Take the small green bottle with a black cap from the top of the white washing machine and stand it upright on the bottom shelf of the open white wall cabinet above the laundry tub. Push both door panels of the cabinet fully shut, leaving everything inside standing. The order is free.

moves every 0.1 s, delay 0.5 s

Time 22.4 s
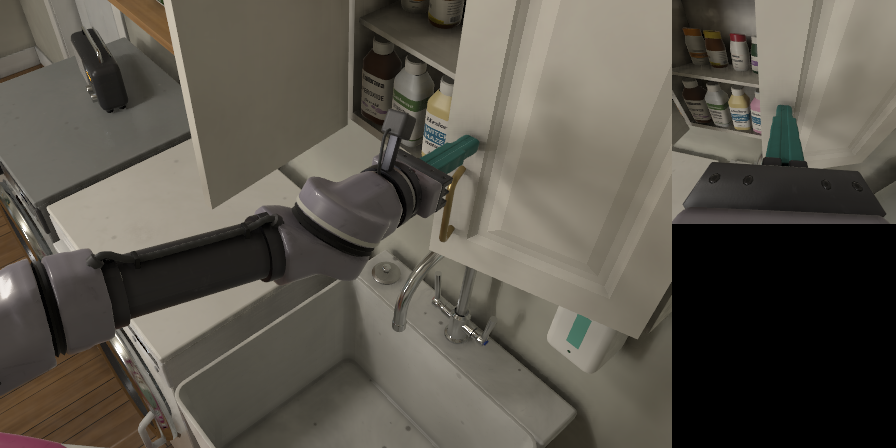C547 R542629407566519573574500433000e416610310

R511498514500501500500
R509498513
R508498511
R508499508500501500500
R506498507
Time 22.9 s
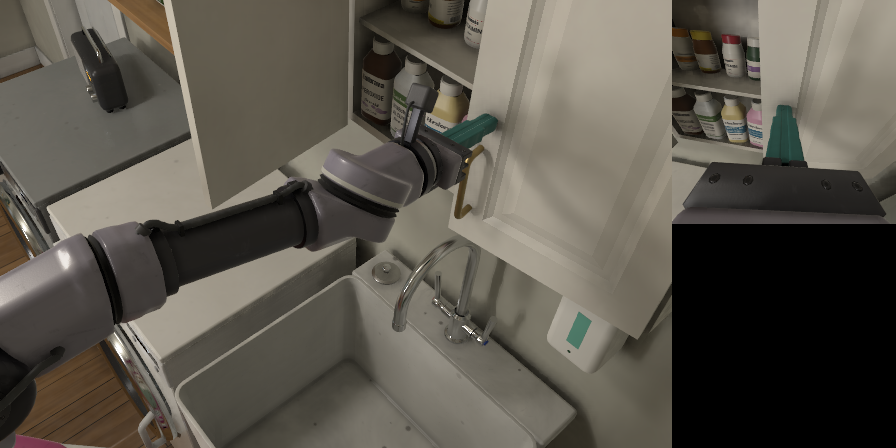C547 R549629416567519571573500431000e425613317

R503498504
hold
hold
R493499495
R484499489
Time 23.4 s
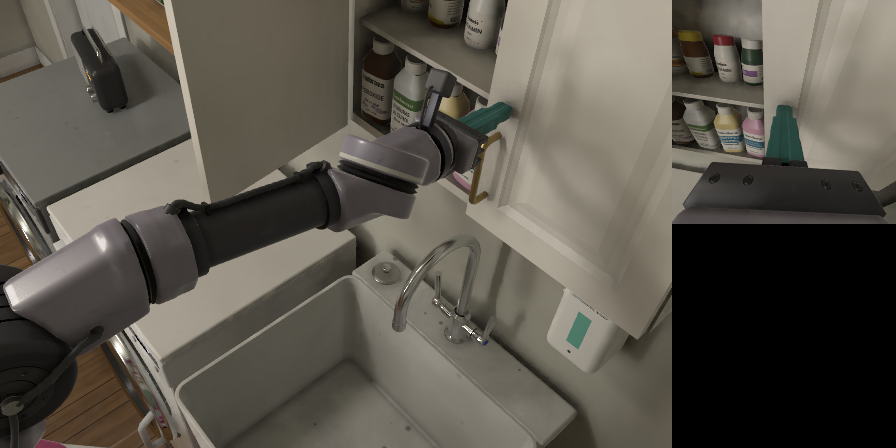C547 R553629421568519570572500430000e429615322

R471498482
R461498479500501500500
R451498483500503500500
R446499489500504500500
R442500496500504500500
R442501500499504500500
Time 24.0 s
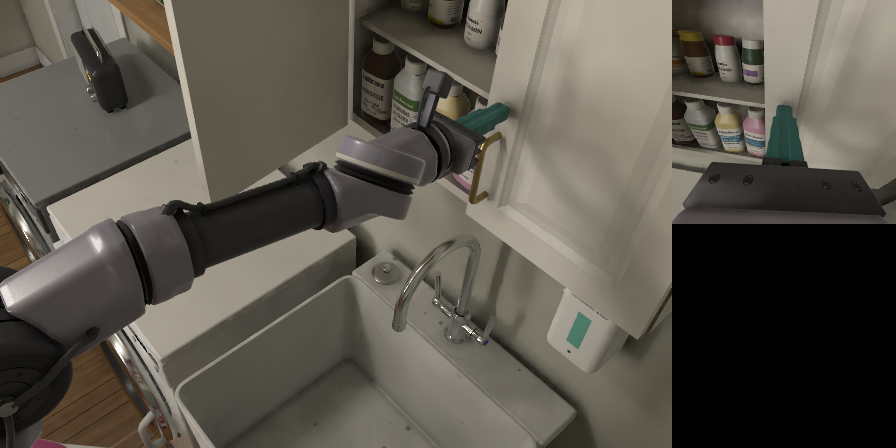C547 R548629417568519570572500430000e424613317

R441502502499505500500
R441502502499505501500
R441501501499505501500e475500476
R442501501500505501500e479501477
R441501502500505501500e481502479
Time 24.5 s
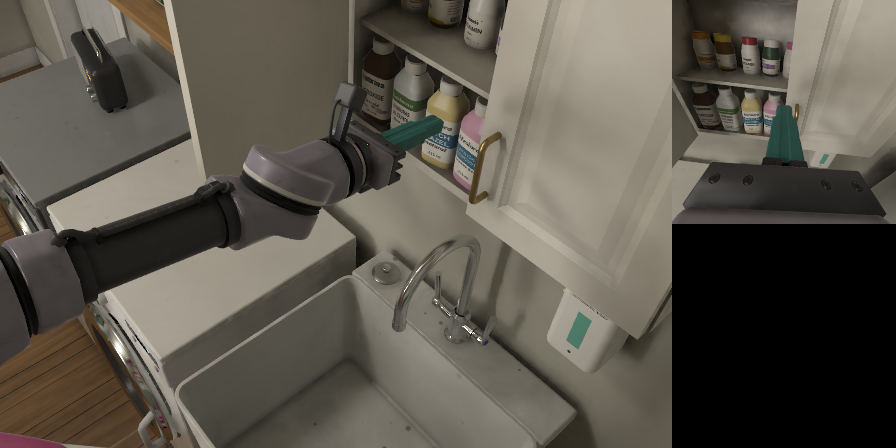C547 R524628412572518567568500427000e404608304

R442500502500505501500e483502483
R442499502499505500500
R441499502499505500500
R441499502500505500500
R442500503500505501500
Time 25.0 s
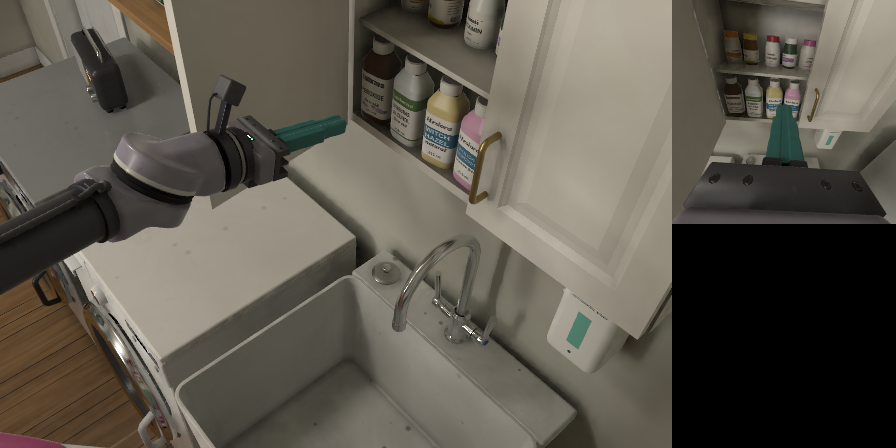C547 R494629413578519560561500421000e391609293

R442500506500505501500
R444499511499504500500
R450499520499504500500
R456500528500503500500
R464500537500502500500
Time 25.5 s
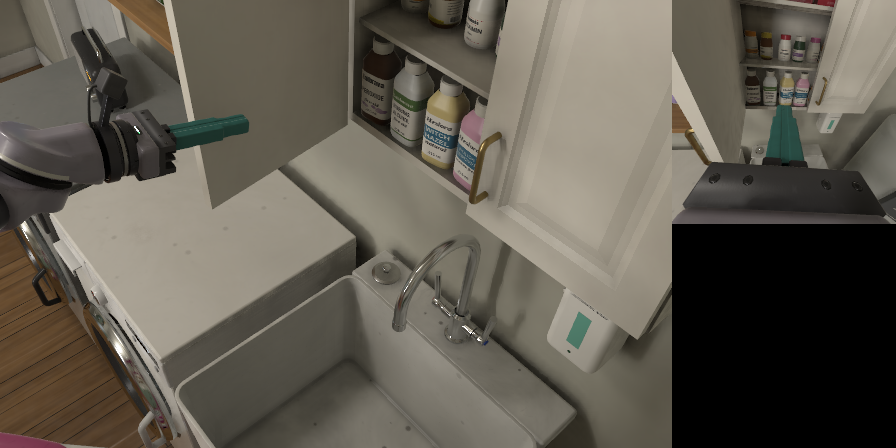C547 R461629413583520552553500415000e384610287

R473499541500502499500
R492500542
R509500539501501500500
R525499531
R533499521
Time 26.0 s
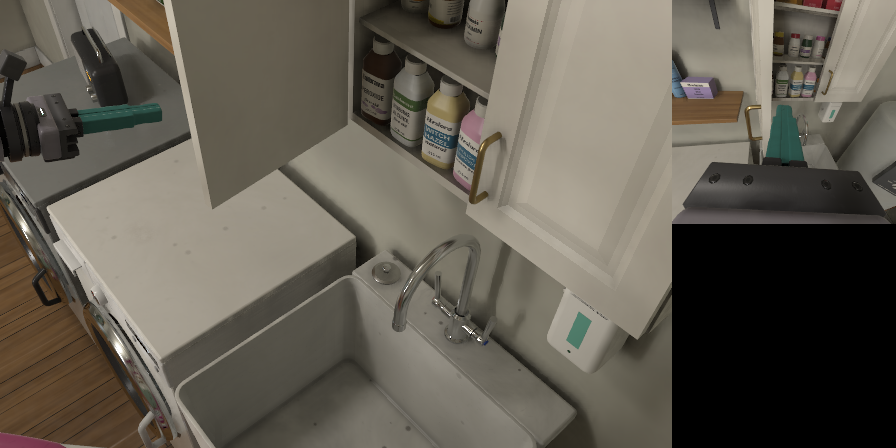C547 R437629425586520547548500413000e389609298

R538499502500500499500
R539499485
R538498474
R538499472500499499500
R538499473
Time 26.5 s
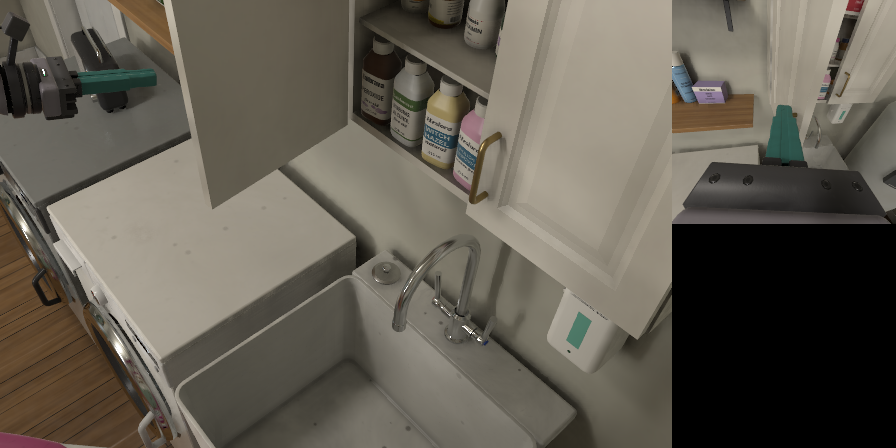C547 R443629442587520546547500411000e403610318

R538499474501499500500
R540499477501499500500
R541499480
R543500484500499499500
R544499487500498499500
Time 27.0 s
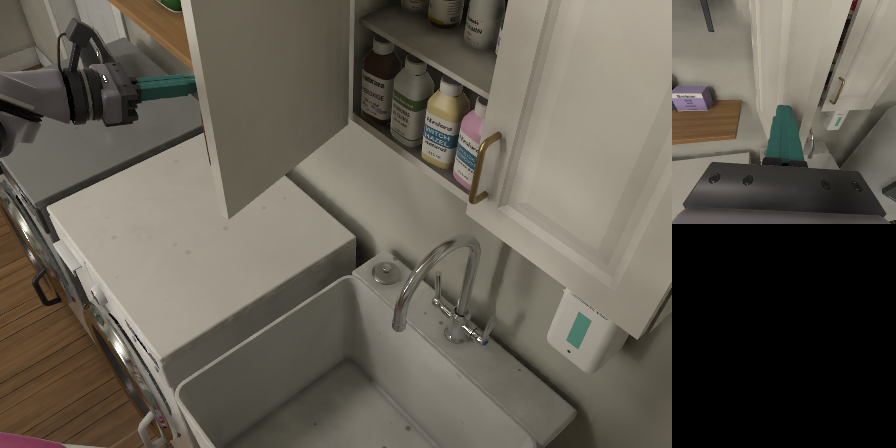C547 R461629433587519546547500412000e396608306

R546500490
R545499493500499500500
R545499497500499499500
R546499500
R544500504501499499500
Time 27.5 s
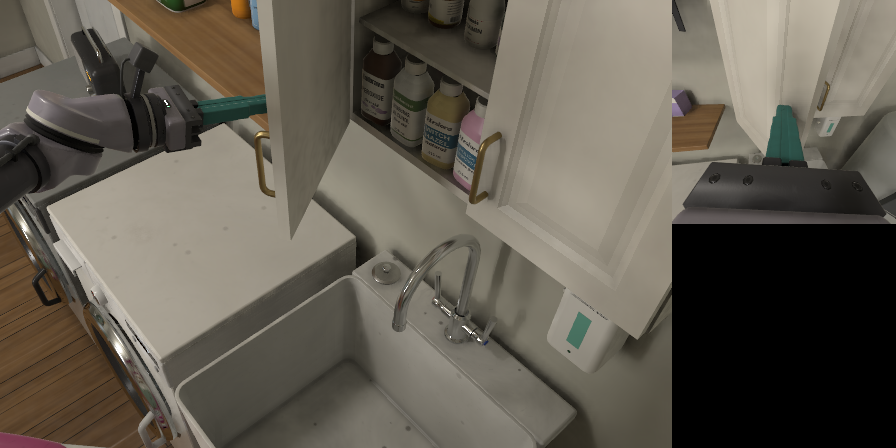C547 R482629422586518548549500413000e393608302

R541499506
R536499508500498499500
R533499509
R530499509
R526499511501499500500
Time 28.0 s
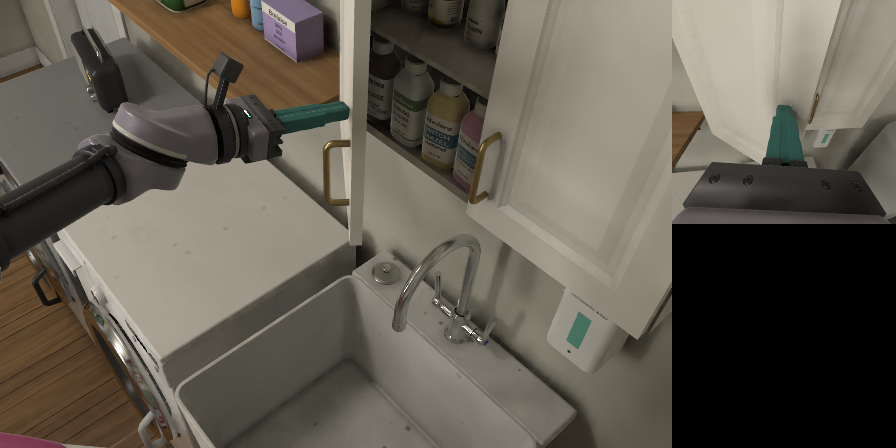C547 R507629420585518550550500414000e403609307

R523498511
R521498511e516505514
R518498511
R516498511500499499500
R517499509
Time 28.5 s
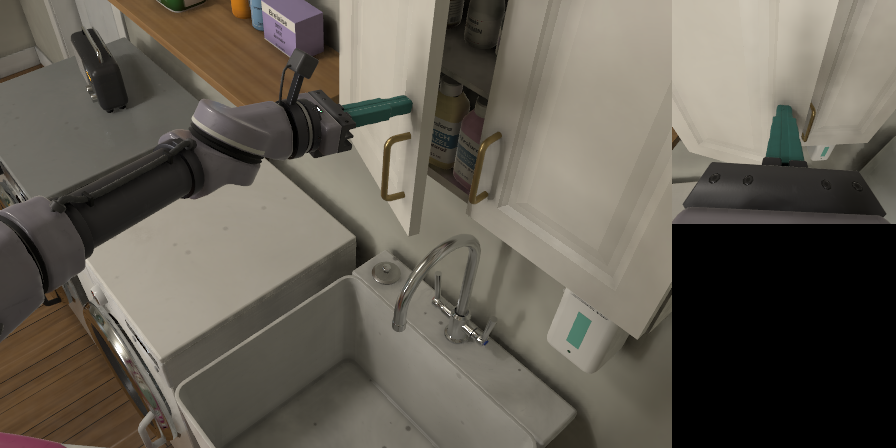C547 R525629424584517551552500415000e416611314

R515499509
R512499509
R510499508
R508498507501499499500
R507498506
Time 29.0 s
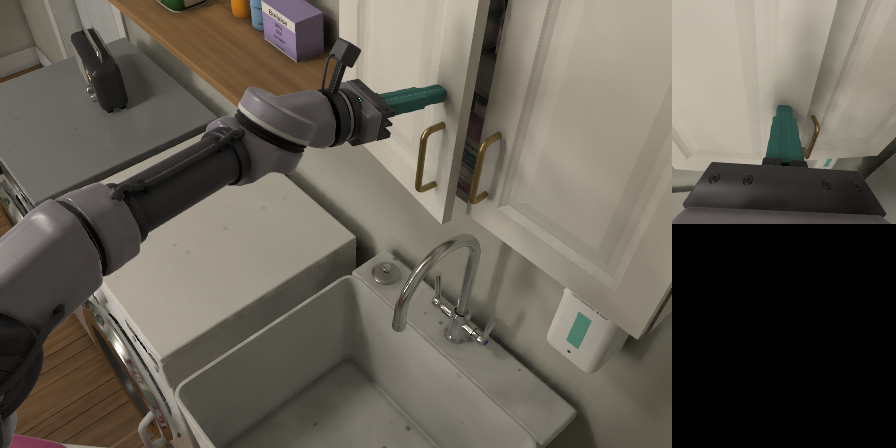C547 R536629430584516552553500415000e424613320

hold
R500499501500500500500
hold
hold
R494499495500500500540
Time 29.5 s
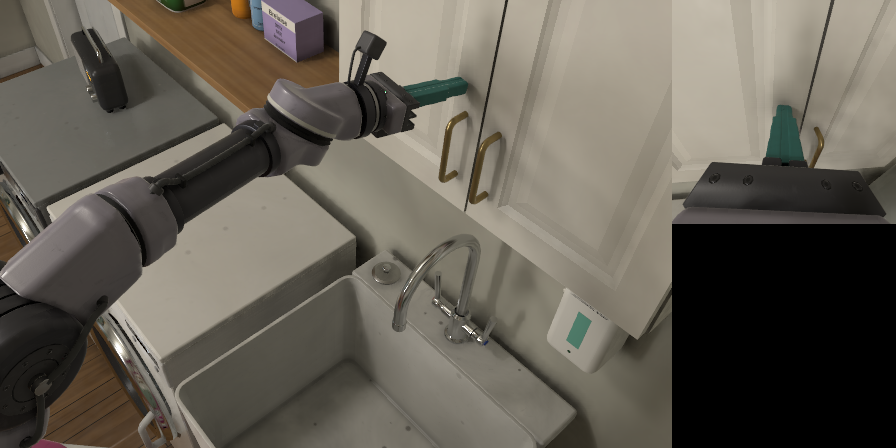C547 R542629434583516553554500416000e430616324

R487499489500500500540
R476497481500500500540
R469498475500500500540
R463498470500500500540
R463500469500500500540
R464500470
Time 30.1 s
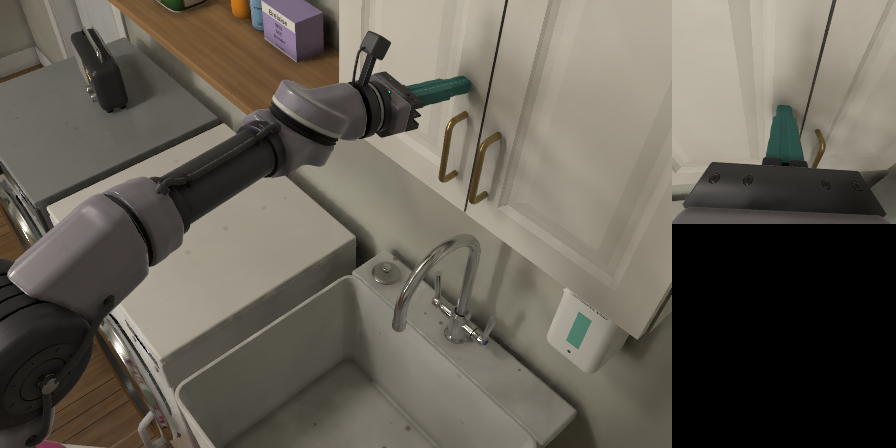C547 R540629433583516553554500416000e427615322

R468500474
R475499480
R484500487
R492501494
hold
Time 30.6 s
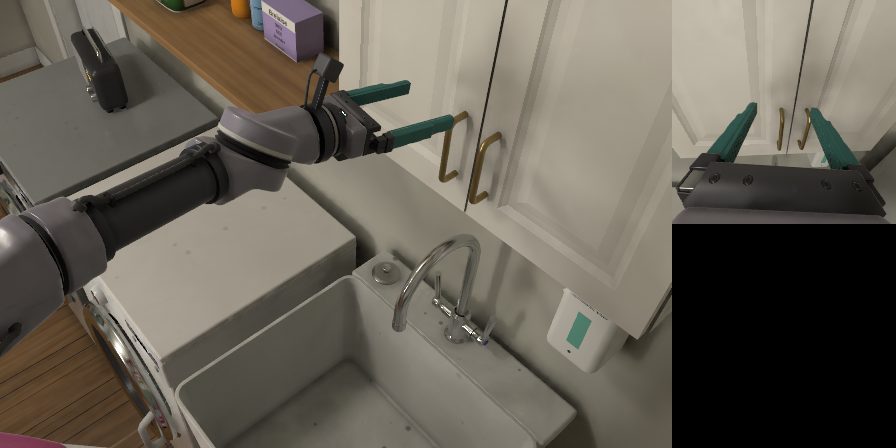C547 R525629420583515554554500416080e409609310

hold
hold
hold
hold
hold
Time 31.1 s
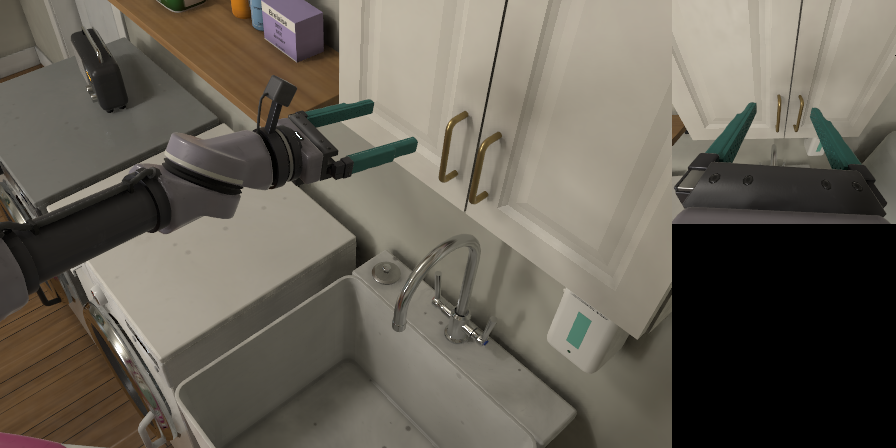C547 R516629412583515554554500416080e401608304

hold
hold
hold
hold
hold
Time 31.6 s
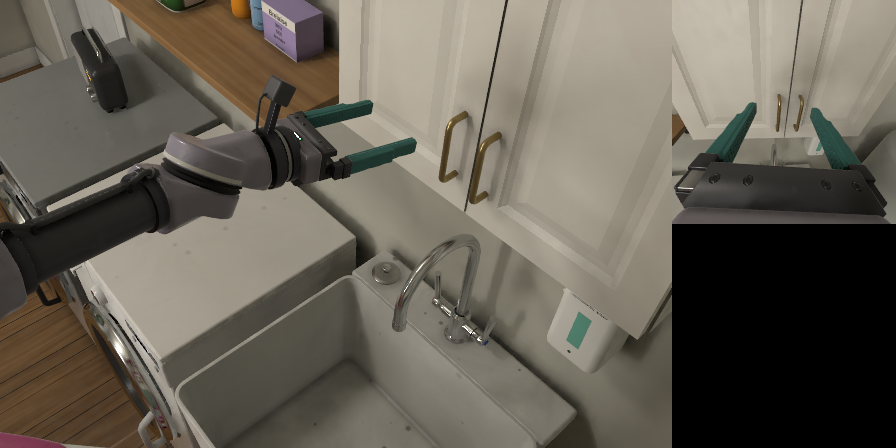C547 R516629412583515554554500416080e401608304

hold
hold
hold
hold
hold
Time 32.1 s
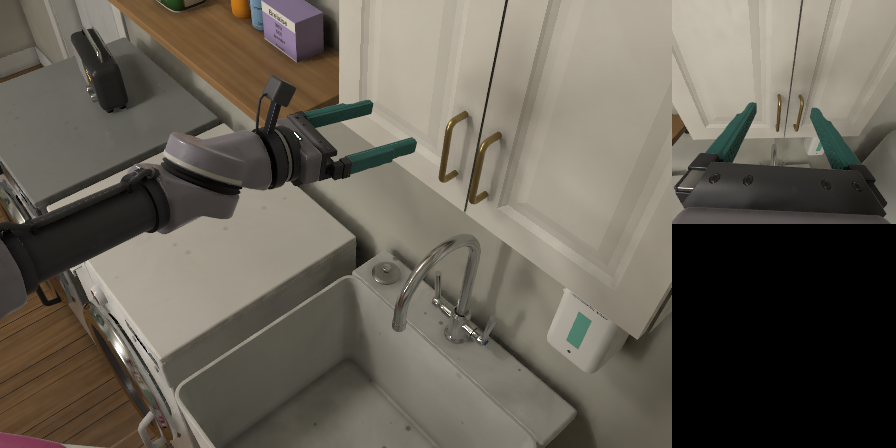C547 R516629412583515554554500416080e401608304

done
